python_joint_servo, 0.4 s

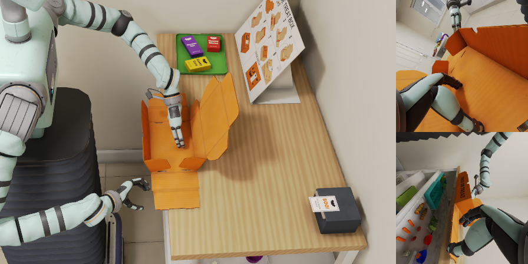R joints -25 38 -9 124 84 -32 -85, 324 -234 887, 70 6 -71, 25 91 33, 48, tips 12 9 104, 18 70 105, 4 70 105. L joints 50 38 -65 93 80 -51 -17, 450 34 873, 20 1 -98, -9 100 -1, 81, tips 14 8 103, 17 -85 105, 4 -90 105. Torso joints 330. Base. Camera 330 -1157 2190, 11 67 -73, 99 -9 6
right.servo_j([-0.432, 0.656, -0.152, 2.158, 1.473, -0.562, -1.483])
right.gripper.move(0.048)
right.move_thumb(0.012, 0.009, 0.104)
right.move_index(0.018, 0.070, 0.105)
right.move_middle(0.004, 0.070, 0.105)
left.servo_j([0.879, 0.658, -1.140, 1.625, 1.393, -0.883, -0.295])
left.gripper.move(0.081)
left.move_thumb(0.014, 0.008, 0.103)
left.move_index(0.017, -0.085, 0.105)
left.move_middle(0.004, -0.090, 0.105)
torso.move(0.330)
base.move(0.000, 0.000, 0.000)

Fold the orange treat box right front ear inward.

right.servo_j([-0.515, 0.582, -0.118, 2.066, 1.811, -0.577, -2.493])
right.move_thumb(0.013, 0.009, 0.104)
left.servo_j([0.874, 0.645, -1.153, 1.602, 1.381, -0.886, -0.300])
left.gripper.move(0.068)
left.move_thumb(0.016, 0.006, 0.103)
left.move_index(0.020, -0.074, 0.107)
